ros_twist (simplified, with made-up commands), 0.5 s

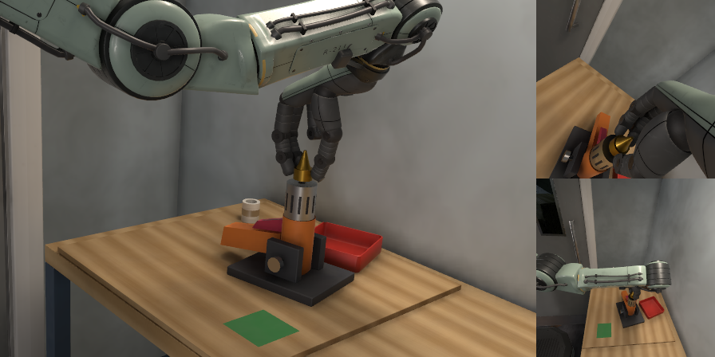R 742 -34 184, 0 0 -100, 2 100 0, 20, tips 16 34 148, 31 76 150, 8 71 149, -14 52 67. Camera 24 -684 450, 68 68 -29, 72 -69 8

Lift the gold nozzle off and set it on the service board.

twist: {linear: {x: 0.000, y: 0.000, z: 0.000}, angular: {x: 0.00, y: 0.00, z: 0.00}}
gripper: {position: 0.020}
thumb: {thumb_x: 0.006, thumb_y: 0.001, thumb_z: 0.001}
index: {index_x: -0.001, index_y: -0.006, index_z: -0.002}
middle: {middle_x: 0.000, middle_y: 0.003, middle_z: 0.002}
ring: {ring_x: 0.000, ring_y: -0.008, ring_z: 0.026}
